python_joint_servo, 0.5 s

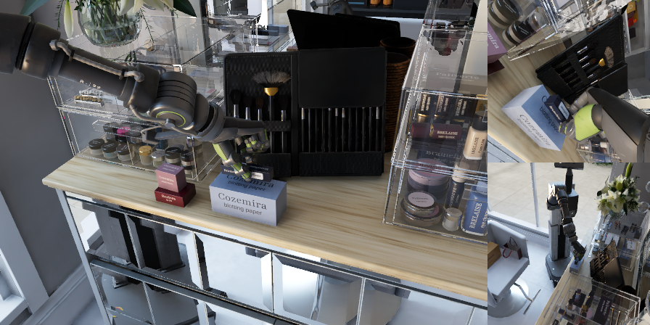R joints 147 -3 -5 88 43 -19 -85, 627 -145 98, 28 -31 -91, 76 65 1, 7, tips 17 34 113, 19 65 112, 6 50 62, -12 48 55, -26 45 51. Torso joints 790. Camera 405 -753 522, 28 80 -54, 93 -36 -6
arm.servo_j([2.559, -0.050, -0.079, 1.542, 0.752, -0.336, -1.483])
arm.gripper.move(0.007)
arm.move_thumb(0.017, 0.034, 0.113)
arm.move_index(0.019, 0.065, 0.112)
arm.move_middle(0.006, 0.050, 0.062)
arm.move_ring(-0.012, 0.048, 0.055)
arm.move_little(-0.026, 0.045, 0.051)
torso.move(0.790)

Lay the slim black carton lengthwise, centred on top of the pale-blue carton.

arm.servo_j([2.534, -0.090, -0.100, 1.534, 0.753, -0.334, -1.441])
arm.gripper.move(0.000)
arm.move_thumb(0.019, 0.046, 0.109)
arm.move_index(0.021, 0.054, 0.110)
